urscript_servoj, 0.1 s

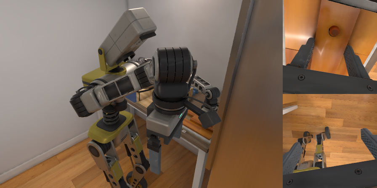R joints 118 -23 82 73 69 115 123, 454 -327 427, 0 0 -100, 0 -100 0, 110. L joints 58 55 -68 96 -108 87 20, 451 298 50, 0 0 -100, -30 -95 0, 56. Torso joints 457. Base. Camera 563 -604 748, -46 73 -50, 86 52 -4
servoj([2.0641, -0.4074, 1.4240, 1.2779, 1.2027, 2.0115, 2.1536]) # right
rq_move(0) # right
servoj([1.0167, 0.9682, -1.1865, 1.6721, -1.8857, 1.5175, 0.3484]) # left
rq_move(126) # left
set_torso([0.457])
set_base([0.000, 0.000, 0.0000])

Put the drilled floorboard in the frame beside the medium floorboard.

servoj([1.0087, 0.9650, -1.1901, 1.6653, -1.8918, 1.5068, 0.3462]) # left
rq_move(149) # left
